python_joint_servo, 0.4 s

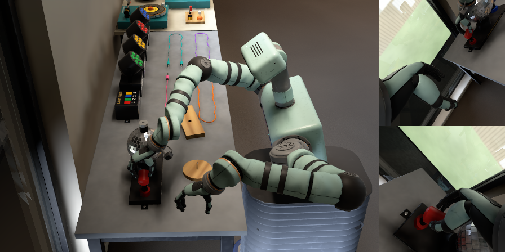R joints 133 15 -103 70 109 -76 109, 579 141 110, -1 2 -100, 100 0 -1, 32, tips 13 15 105, 20 58 105, 6 61 106. L joints 90 133 -63 124 137 -67 20, 407 409 212, 0 0 -100, -97 26 0, 57, tips 13 -4 105, 20 -73 105, 5 -74 105. Torso joints 141. Base. Camera 422 1344 1149, 0 -82 -57, -100 1 -1
right.servo_j([2.322, 0.261, -1.796, 1.228, 1.895, -1.318, 1.903])
right.gripper.move(0.032)
right.move_thumb(0.013, 0.015, 0.105)
right.move_index(0.020, 0.058, 0.105)
right.move_middle(0.006, 0.061, 0.106)
left.servo_j([1.578, 2.322, -1.091, 2.156, 2.385, -1.165, 0.347])
left.gripper.move(0.057)
left.move_thumb(0.013, -0.004, 0.105)
left.move_index(0.020, -0.073, 0.105)
left.move_middle(0.005, -0.074, 0.105)
torso.move(0.141)
base.move(0.000, 0.000, 0.000)

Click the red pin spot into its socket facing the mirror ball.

right.servo_j([2.322, 0.260, -1.796, 1.228, 1.895, -1.317, 1.904])
right.gripper.move(0.057)
right.move_thumb(0.013, 0.004, 0.105)
right.move_index(0.020, 0.073, 0.105)
right.move_middle(0.006, 0.074, 0.106)
left.move_thumb(0.014, -0.004, 0.105)
